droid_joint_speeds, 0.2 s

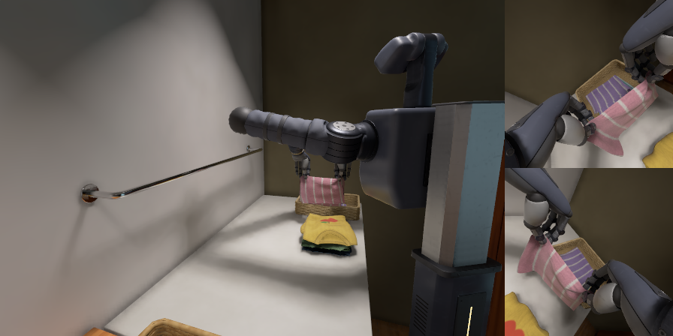R joints 100 12 -100 120 59 -94 118, 435 30 228, 3 4 -100, 99 -14 2, 0, tips 16 43 122, 21 59 126, 4 57 124, -13 52 122, -27 54 109. L joints 114 56 -120 117 81 -40 31, 508 164 229, -3 -5 -100, -81 59 -1, 0, tips 17 -44 122, 21 -58 126, 4 -57 125, -12 -51 122, -27 -53 109. Torso joints 707. Base. Camera -630 594 492, 97 -15 -18, -16 -99 -3

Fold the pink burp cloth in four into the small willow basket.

[0.00, 0.00, 0.00, 0.00, 0.00, 0.00, 0.00, 1.00, 0.000, 0.000, 0.000, 0.000, 0.000, 0.000, 0.000, 0.000, 0.000, 0.000, 0.000, 0.000, 0.000, 0.000, 0.000, 0.00, 0.00, 0.00, 0.00, 0.00, 0.00, 0.00, 1.00, 0.000, 0.000, 0.000, 0.000, 0.000, 0.000, 0.000, 0.000, 0.000, 0.000, 0.000, 0.000, 0.000, 0.000, 0.000, 0.000, 0.000, 0.000, 0.00]
